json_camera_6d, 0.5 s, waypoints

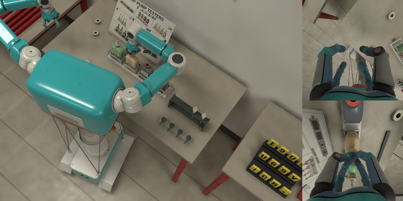R -109 -281 1918, -10 41 91, -99 7 -14, 10, tips 0 -10 123, 11 0 123, 0 13 123, -12 0 123. L -563 -440 1853, -6 43 90, 60 -71 37, 50, tips 0 31 123, 32 0 123, 0 -32 123, -31 0 123. Base. Camera 1796, 4 -42 -91
{"right": {"position": [-0.109, -0.281, 1.918], "rotation": [0.123, 0.908, -0.400, -0.988, 0.073, -0.137], "gripper": 0.010, "thumb": [0.000, -0.010, 0.123], "index": [0.011, 0.000, 0.123], "middle": [0.000, 0.013, 0.123], "ring": [-0.012, 0.000, 0.123]}, "left": {"position": [-0.563, -0.440, 1.853], "rotation": [-0.796, -0.565, 0.219, 0.603, -0.706, 0.371], "gripper": 0.050, "thumb": [0.000, 0.031, 0.123], "index": [0.032, 0.000, 0.123], "middle": [0.000, -0.032, 0.123], "ring": [-0.031, 0.000, 0.123]}, "base": [0.000, 0.000, 0.000]}

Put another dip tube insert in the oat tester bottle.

{"right": {"position": [-0.109, -0.281, 1.918], "rotation": [0.122, 0.910, -0.397, -0.989, 0.078, -0.126], "gripper": 0.026, "thumb": [0.000, -0.021, 0.123], "index": [0.021, 0.000, 0.123], "middle": [0.000, 0.023, 0.124], "ring": [-0.022, 0.000, 0.124]}, "left": {"position": [-0.563, -0.440, 1.853], "rotation": [-0.796, -0.565, 0.218, 0.603, -0.705, 0.373], "gripper": 0.050, "thumb": [0.000, 0.031, 0.123], "index": [0.031, 0.000, 0.123], "middle": [0.000, -0.032, 0.123], "ring": [-0.032, 0.000, 0.123]}, "base": [0.000, 0.000, 0.000]}
